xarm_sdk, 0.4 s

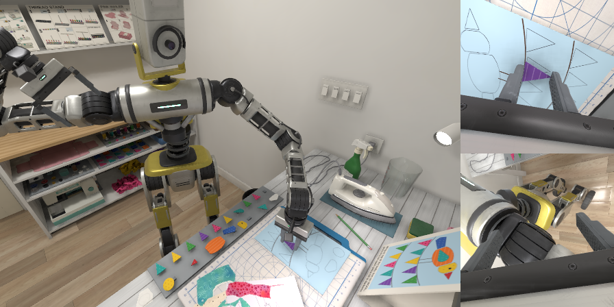R 127 -242 1264, -8 55 -83, 48 -71 -52, 110. L 433 319 806, 0 0 -100, -83 -56 0, 39. Base. Camera 832 -7 1489, -81 24 -54, 29 96 -2
right.set_servo_cartesian([127.1, -241.6, 1263.9, -148.3, -11.7, 26.8])
right.set_gripper_position(850)
left.set_servo_cartesian([432.8, 319.2, 805.8, 179.9, 0.2, -56.0])
left.set_gripper_position(303)
base.move(0.0, 0.0, 0.0)

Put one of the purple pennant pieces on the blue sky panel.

right.set_servo_cartesian([127.1, -241.9, 1263.9, -148.2, -11.7, 26.8])
left.set_servo_cartesian([433.1, 319.2, 797.3, 180.0, 0.2, -55.9])
left.set_gripper_position(264)
